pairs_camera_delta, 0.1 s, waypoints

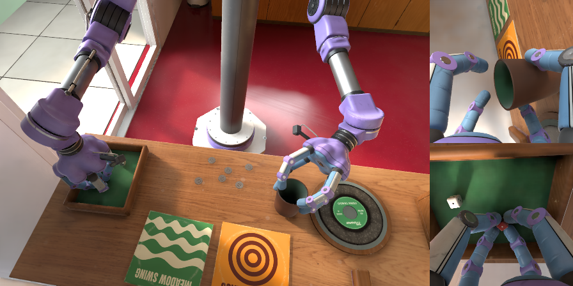R -338 108 752, 0 56 83, -80 50 -33, 14, tips 0 -14 179, 19 0 179, 0 19 180, -19 0 179. L 198 133 655, -70 71 -6, -30 -21 93, 85, tips 0 62 178, 42 0 175, 0 -42 175, -53 -5 178. Camera 711, 0 -56 -83

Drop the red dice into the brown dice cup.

R: position x=+0 y=+0 z=+0 rotation rx=-0.5 ry=-0.3 rz=+0.2 grip=-14 thumb thumb_x=+0 thumb_y=+0 thumb_z=+0 index index_x=-6 index_y=+0 index_z=+0 middle middle_x=+0 middle_y=-1 middle_z=+0 ring ring_x=+6 ring_y=+0 ring_z=+0 | L: position x=+0 y=+1 z=+1 rotation rx=+0.3 ry=+0.1 rz=-0.3 grip=+1 thumb thumb_x=+0 thumb_y=-4 thumb_z=+0 index index_x=+6 index_y=+0 index_z=+2 middle middle_x=+0 middle_y=-6 middle_z=+2 ring ring_x=+4 ring_y=+9 ring_z=+0
